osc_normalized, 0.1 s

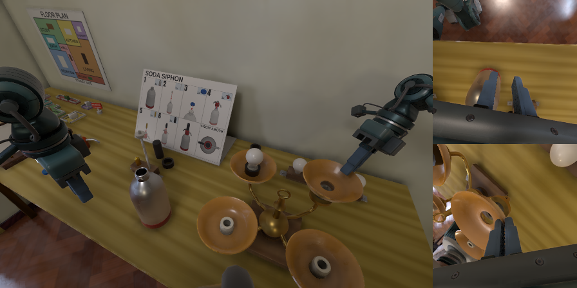R 470 -287 179, -27 43 -86, 40 -76 -51, 4. L 331 301 208, 0 0 -100, 52 85 0, 24. Base. Camera 115 7 529, 77 7 -63, 9 -100 0

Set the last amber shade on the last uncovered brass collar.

[0.002, -0.001, -0.033, 0.000, 0.000, 0.000, 0.93, 0.000, 0.000, 0.000, 0.000, 0.000, 0.000, 0.56, 0.000, 0.000, 0.000]
